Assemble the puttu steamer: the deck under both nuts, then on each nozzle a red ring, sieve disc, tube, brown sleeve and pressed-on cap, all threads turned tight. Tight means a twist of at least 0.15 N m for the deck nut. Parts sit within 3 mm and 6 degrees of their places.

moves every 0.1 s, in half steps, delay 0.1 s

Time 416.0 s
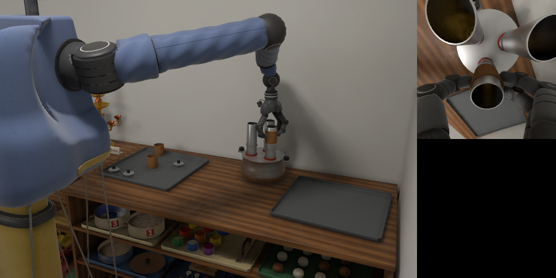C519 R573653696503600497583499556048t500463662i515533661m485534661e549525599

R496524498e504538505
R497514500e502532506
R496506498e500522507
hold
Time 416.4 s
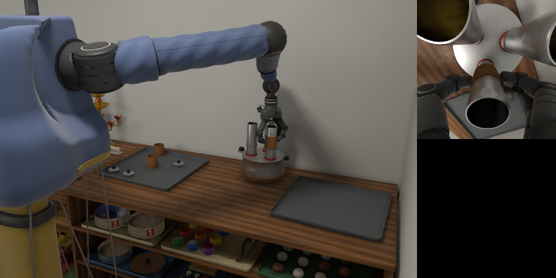C519 R573658696503600497583499556048t500463662i515533660m485534661e550530598

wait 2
R497496500t500506498i500496499m500496499
R497494500t500499500i500499500m500499500
Rt500498502i500501500m500501502
R496492498t500498504i500503502m500503505
R496486498t500497506i500504504m500504507
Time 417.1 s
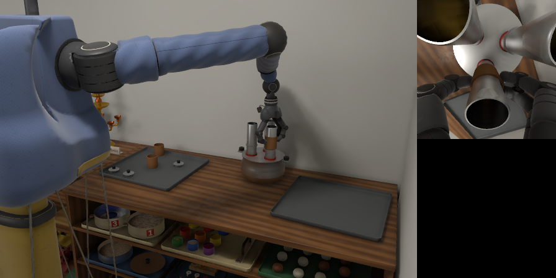C519 R573657696503600497583499556051t500461663i515534661m485535662e550530598

R497480500t500493510i500511514m500508512
R497464500t500487511i500510514m500511512
R496446501t500490508
R491418501i500506505m500507504
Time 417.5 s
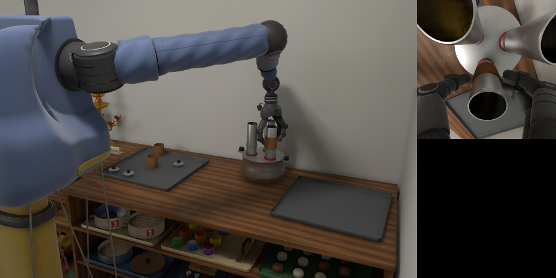C519 R573652696504600498583498556073t500451675i515546675m485546675e550527596

R486396501e493454500
R472382506498498501500e488444501
R455384510498496501500e484442509
R439408518498494501500e477436519
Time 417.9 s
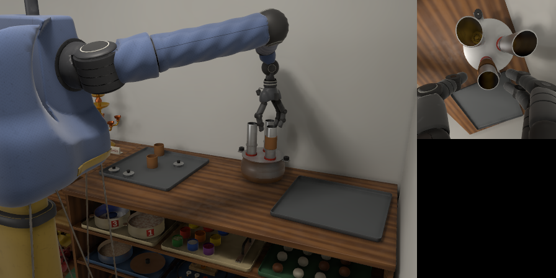C519 R569631697503600498582498557080t500448677i515550678m485550678e548515594

R422438522498490501500e476446525
R404474528498488501500e481476531
R391504530498486501500e484498536
R382530532498484501500e486516545
